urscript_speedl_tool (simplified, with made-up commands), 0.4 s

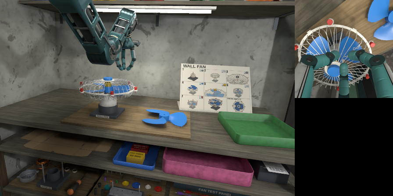R -112 117 980, 0 100 0, 27 0 -96, 20, tips 0 -19 153, 16 9 152, -16 9 152. Base. Camera 370, 1 27 96, 100 -5 0

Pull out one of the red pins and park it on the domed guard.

speedl(in_tool([-0.090, -0.051, 0.001, 0.00, 0.00, -0.17]), a=5)
rq_move(219)
set_thumb([0.000, 0.000, 0.000])
set_index([0.000, 0.000, 0.000])
set_middle([0.000, 0.000, 0.000])
set_base([0.005, 0.000, -0.159])
